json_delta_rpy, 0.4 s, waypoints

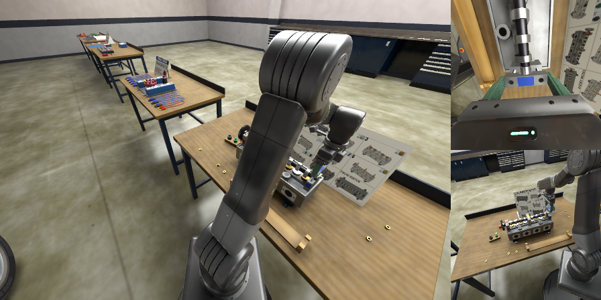R 350 -394 218, 1 0 -100, 62 -79 0, 85. Base. Camera -85 -4 703, 75 -1 -66, -2 -100 0

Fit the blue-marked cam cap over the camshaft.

{"arm": {"position": {"x": -0.8, "y": 0.0, "z": -5.2}, "grip": 0.68}}
